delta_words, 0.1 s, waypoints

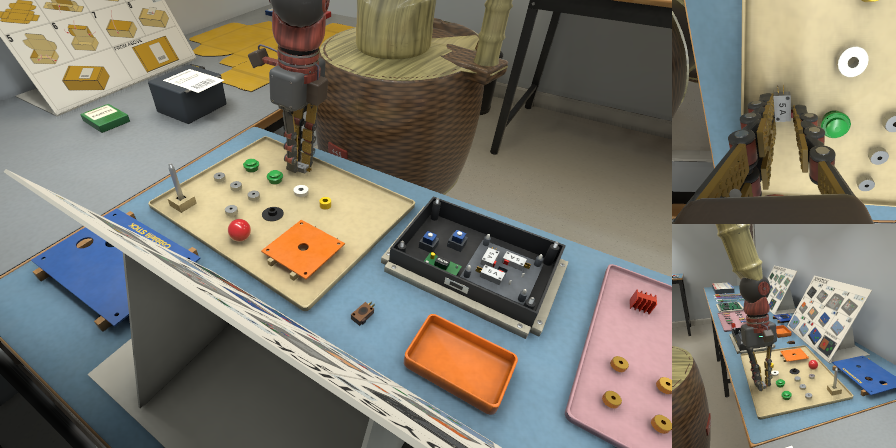R -79 429 666, -9 99 5, -49 0 -87, 17. Camera 457, -1 66 75, 100 1 0

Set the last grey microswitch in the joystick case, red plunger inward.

R right 3 up 17 near 3 cw 1 close 8
